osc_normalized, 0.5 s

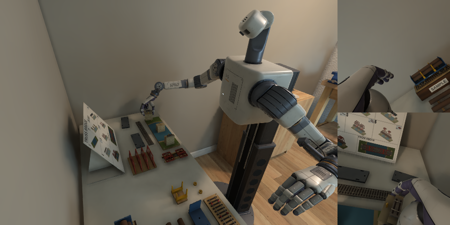R 512 -435 86, -4 40 -92, 100 2 -3, 51, tips 15 13 124, 24 79 125, 6 79 125, -10 42 56, -22 42 51. L 209 499 328, 56 14 -82, -79 -21 -58, 96, tips 15 12 123, 21 -106 124, 4 -106 125, -13 -107 122, -28 -104 102. Base. Camera 568 729 778, -16 -85 -51, -98 18 1

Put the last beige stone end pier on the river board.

[-0.187, -0.092, -0.073, 0.095, -0.034, 0.295, 0.25, 0.000, 0.000, 0.000, 0.000, 0.000, 0.000, 0.000, 0.000, 0.000, 0.000, 0.000, 0.000, 0.000, 0.000, 0.000, 0.000, 0.000, 0.000, 0.000, 0.000, 0.000, -1.00, 0.000, 0.000, 0.000, 0.000, 0.000, 0.000, 0.000, 0.000, 0.000, 0.000, 0.000, 0.000, 0.000, 0.000, 0.000, 0.000, 0.000, 0.000]
